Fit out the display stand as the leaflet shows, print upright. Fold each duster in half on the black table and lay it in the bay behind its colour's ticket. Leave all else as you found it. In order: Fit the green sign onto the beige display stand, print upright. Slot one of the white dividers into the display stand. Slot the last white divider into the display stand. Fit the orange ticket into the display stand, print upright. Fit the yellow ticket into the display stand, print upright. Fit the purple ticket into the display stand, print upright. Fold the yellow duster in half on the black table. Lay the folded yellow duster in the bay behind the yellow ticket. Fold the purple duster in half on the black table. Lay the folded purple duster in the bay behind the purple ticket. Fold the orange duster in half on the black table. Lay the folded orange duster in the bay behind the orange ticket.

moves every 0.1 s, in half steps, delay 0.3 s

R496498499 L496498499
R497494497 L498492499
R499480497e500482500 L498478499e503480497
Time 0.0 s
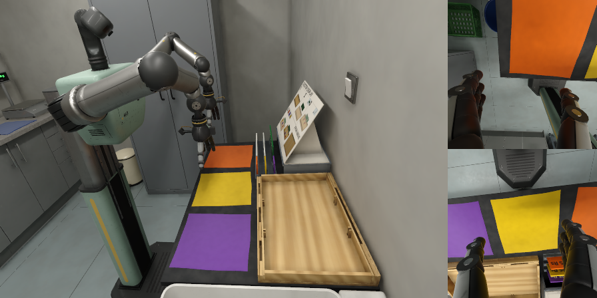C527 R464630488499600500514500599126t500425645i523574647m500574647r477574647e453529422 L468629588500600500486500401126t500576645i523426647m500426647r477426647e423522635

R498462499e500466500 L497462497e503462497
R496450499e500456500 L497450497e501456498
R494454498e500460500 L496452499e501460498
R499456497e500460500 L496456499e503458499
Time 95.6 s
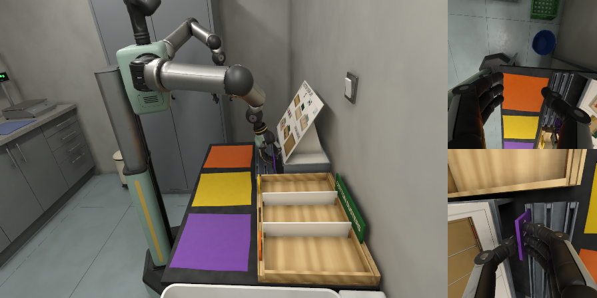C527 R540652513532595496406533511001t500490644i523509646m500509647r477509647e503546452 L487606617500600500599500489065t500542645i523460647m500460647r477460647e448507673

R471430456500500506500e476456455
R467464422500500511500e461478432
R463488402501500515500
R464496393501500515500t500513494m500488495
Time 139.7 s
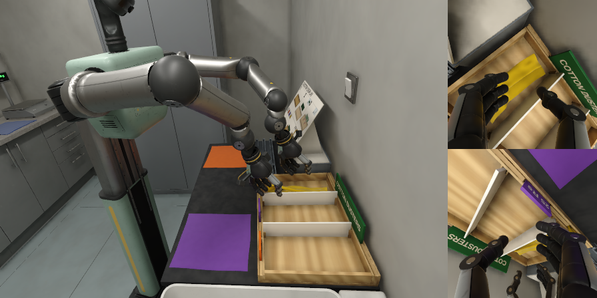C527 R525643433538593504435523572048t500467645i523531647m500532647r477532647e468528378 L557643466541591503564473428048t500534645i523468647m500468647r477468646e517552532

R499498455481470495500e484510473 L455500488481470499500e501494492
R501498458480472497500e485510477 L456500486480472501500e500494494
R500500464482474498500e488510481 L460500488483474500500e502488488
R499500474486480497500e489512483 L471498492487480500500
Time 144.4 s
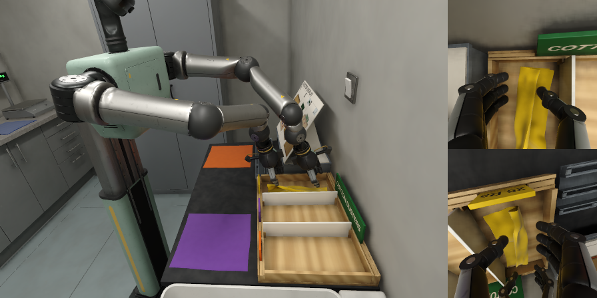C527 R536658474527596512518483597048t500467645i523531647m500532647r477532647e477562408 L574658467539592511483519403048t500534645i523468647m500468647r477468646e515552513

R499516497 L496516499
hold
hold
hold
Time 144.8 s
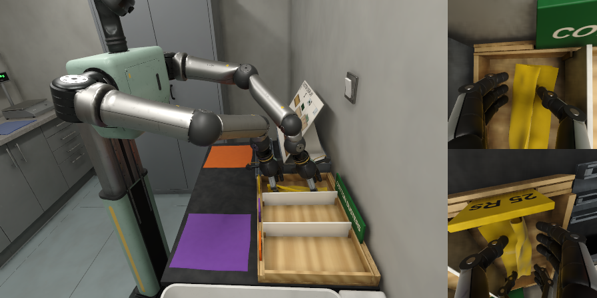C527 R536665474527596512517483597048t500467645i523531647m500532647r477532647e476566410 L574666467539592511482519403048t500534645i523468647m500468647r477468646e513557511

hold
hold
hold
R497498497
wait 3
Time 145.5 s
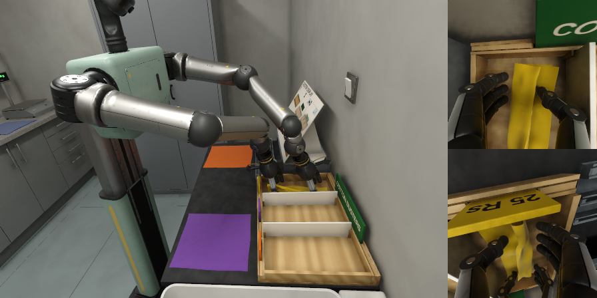C527 R536666474527595512517482597048t500467645i523531647m500532647r477532647e476566409 L574666466539592510483518403048t500534645i523468647m500468647r477468646e513557511

R497494503507496498500t500504500i500496500m500496500r500496500 L497496508501494498500t500497500i500504500m500504500r500503500
R497490508514490497500t500508500i500492500m500493500r500492500 L499496515503490497500t500493500i500507500m500507500r500507500
R499490508517492495500t500511500i500490500m500490500r500489500 L499496519510492497500t500490500i500510500m500510500r500510500
R499490508517498495500t500512500i500489500m500489500r500489500 L498494516513498498500t500488500i500511500m500511500r500511500
R498488510518500498500t500504499i500498499m500498499r500498499 L499488515516500497500t500497500i500501500m500501500r500501500
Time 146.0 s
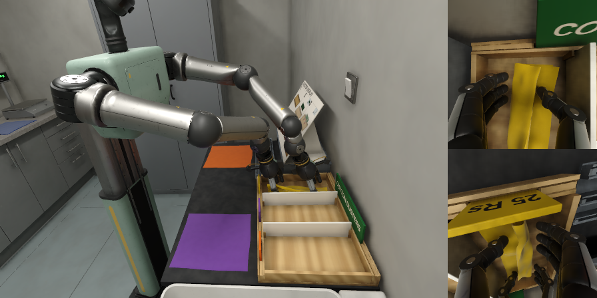C527 R536665474527595514516481597047t500467645i523531647m500531647r477531647e476566408 L574666467539591511484518403047t500533645i523469647m500469647r477469646e513557511

R498486512518500498500t500512496i500493498m500493498r500493498 L499484515518500498500t500492498i500505499m500504499r500504499
R498488510516500497500t500503500i500497500m500497500r500497500 L499482515518500498500t500499500i500502500m500502500r500501500
R498492510515500499500t500503501i500496501m500496501r500496501 L499484515518500498500t500496500i500505500m500505500r500504500
R498496510515500499500t500499501i500501501m500501501r500501501 L497488514518500498500t500497501i500504500m500504500r500504501
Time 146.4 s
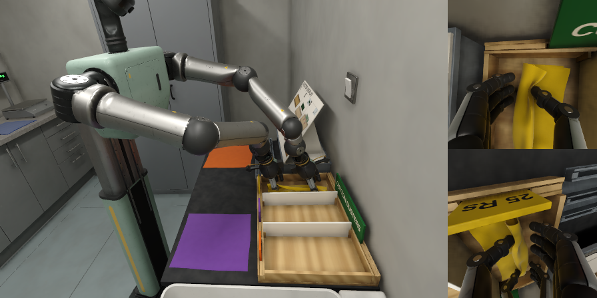C527 R536663477529591528512467594025t500478645i523520646m500521646r477520646e473568400 L575664471540589521488529405027t500523645i523478647m500478647r477478646e512557506

R498498512516500497500t500510496i500494498m500495498r500494498 L495492513516500497500t500497499i500502499m500502499r500501499
R498498510511500498500t500501500i500499500m500498500r500499500 L498494512513498498500t500486495i500508498m500507498r500507498
R499498508509500499500t500499501 L498496512509498499500t500499500i500500501m500499500r500501500
R499500508507500498500 L497498509507500498500t500494498i500503499m500503499r500504499
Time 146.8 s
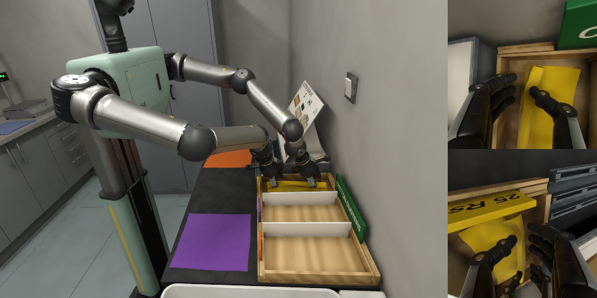C527 R536662479530587539512456589018t500482645i523517647m500518647r477517647e471571396 L575662474541585533488541410019t500519645i523483647m500483646r477482647e509559499

R499504508504500499500e501502504 L498502512t500505502i500497501m500498501r500499501
R499506508 L497504508503500499500t500504502m500499501
R500502506503500499500 L497502508i500498501
R497486503 L497484503e502504507
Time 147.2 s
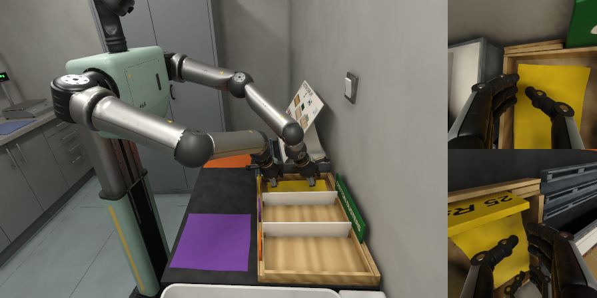C527 R537662481531584544512451586015t500484645i523516647m500516647r477516647e470572395 L575662477542582538489547412011t500513643i523486646m500485645r477485645e507561496

R496464499498500499500 L498464499
R496448492489500502500 L498450495491500501500
R495444485480500503500 L496444488482500502500
R494438481471500502500 L499438485475500504500
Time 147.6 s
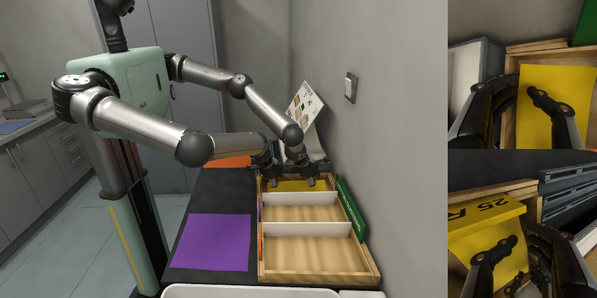C527 R537661482531584545512449585015t500483645i523516647m500516647r477516647e471570394 L575660477542582539489547413016t500517645i523484647m500484646r477484646e508560499

R492440480467500503500 L499440480473500503500e523444553
R494454483473500503500 L500452483476500502500
R494468487482500504500 L498466489484500503500
R495486490490500503500 L496484492493500502500
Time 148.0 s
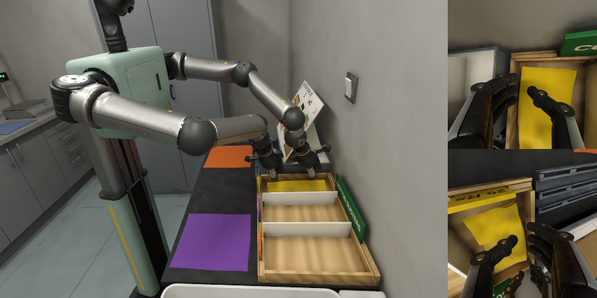C527 R536649478530590531512464592015t500483645i523516647m500516647r477516647e475559398 L575649474541587527488535407016t500517645i523484647m500484647r477484646e515547511

L498492495
R497498497
hold
hold
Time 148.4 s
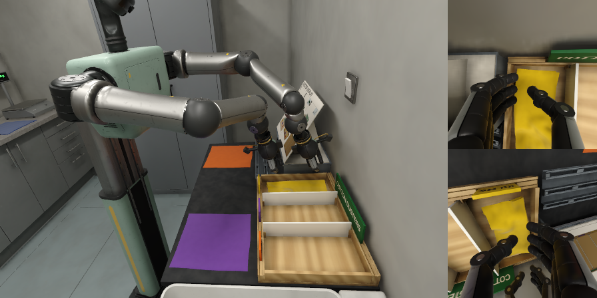C527 R536644476528594521513475596015t500483645i523516647m500516647r477516647e477555401 L575643471540590518488525404016t500517645i523484647m500484647r477484646e516544515

hold
R497500501
hold
hold
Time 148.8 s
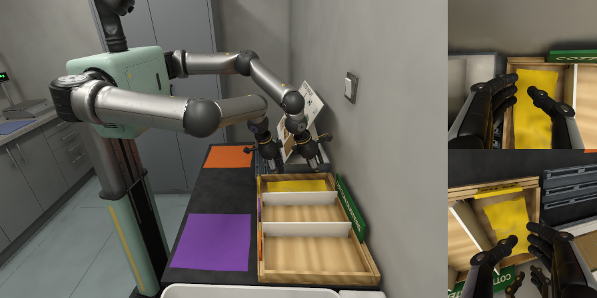C527 R536643476528594521513475596015t500483645i523516647m500516647r477516647e477555401 L576643471540590519488525404016t500517645i523484647m500484647r477484646e516544515

hold
R490492481496496499500t500496500i500503500m500503500r500503500 L492494486496496501500t500504500i500496500m500497500r500496500
R483488464492492497500t500493500i500507500m500507500r500507500 L487490476490492498500t500507500i500493500m500493500r500493500
R478488449489484496500t500490500i500510500m500510500r500510500e494474464 L484488473486484497500t500510500i500490500m500490500r500490500
